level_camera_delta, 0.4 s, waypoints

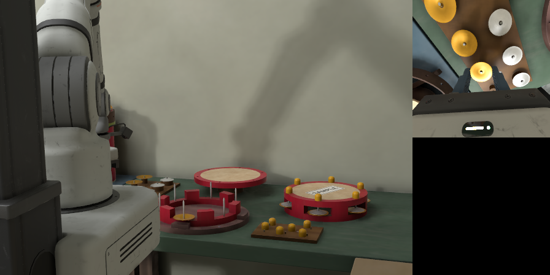R -265 361 1369, 0 100 1, 73 0 -68, 43. Base. Camera 397, 0 16 99, 100 2 0

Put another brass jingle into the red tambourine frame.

R529445484500497500497
